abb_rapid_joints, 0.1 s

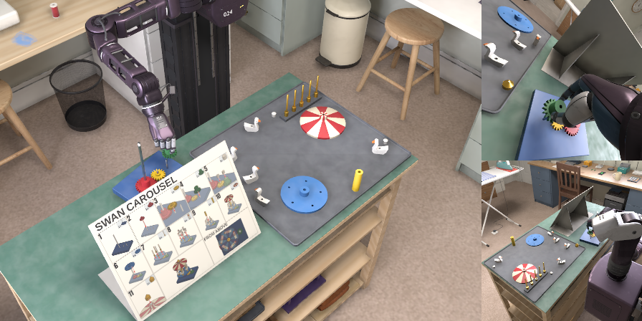R joints 99 100 -105 100 -102 49 -163, 400 -511 910, -1 1 -100, 97 -23 -1, 11, tips 12 23 104, 13 56 105, 6 38 53, -9 35 47, -18 35 42. Torso joints 617. Base. Camera 1455 -1178 2197, -50 45 -74, 67 74 0
MoveAbsJ [98.7,100.0,-104.5,99.5,-102.3,48.9,-162.8], vmax, fine, tool0;
g_MoveTo 10.7;
Set_thumb [12.5,23.3,104.3];
Set_index [13.0,55.6,104.8];
Set_middle [5.5,37.6,53.0];
Set_ring [-8.6,35.4,47.2];
Set_little [-18.3,35.0,42.5];
Set_torso [616.9];
Set_base [0.0,0.0,0.0];

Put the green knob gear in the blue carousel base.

MoveAbsJ [98.3,99.7,-106.7,96.3,-100.1,45.9,-167.0], vmax, fine, tool0;
g_MoveTo 0.0;
Set_thumb [13.6,30.7,102.8];
Set_index [14.0,47.7,102.8];
Set_middle [5.6,37.7,52.9];
Set_ring [-8.9,35.0,47.2];
Set_little [-18.0,35.0,42.3];
Set_base [-0.1,0.2,0.0];
